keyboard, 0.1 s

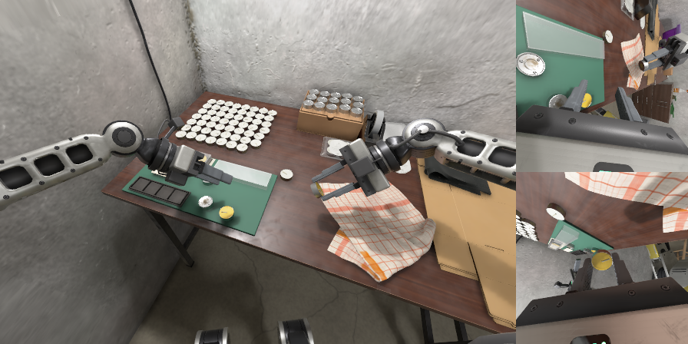R 148 387 291, -78 63 -8, 41 41 -81, 36. L -88 385 315, 76 64 7, 59 -65 -47, 52. Base. Head -6 49. Camera 1235, 0 75 66, 100 0 0

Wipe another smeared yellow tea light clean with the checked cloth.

R> d12 f4 s4 l4 x4 L> a4 f4 s1 j4
